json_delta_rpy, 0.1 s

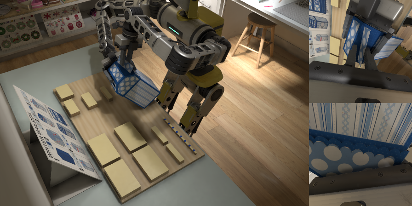R 404 25 224, 14 99 0, -95 14 29, 105. L 384 18 274, 26 1 -97, -97 -5 -26, 20. Base. Camera 854 924 1018, -41 -59 -70, -83 56 2

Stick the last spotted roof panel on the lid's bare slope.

{"right": {"grip": 0.64}, "left": {"position": {"x": -0.7, "y": -0.4, "z": 1.3}, "rotation": {"roll": 0.2, "pitch": -2.8, "yaw": 0.0}}}
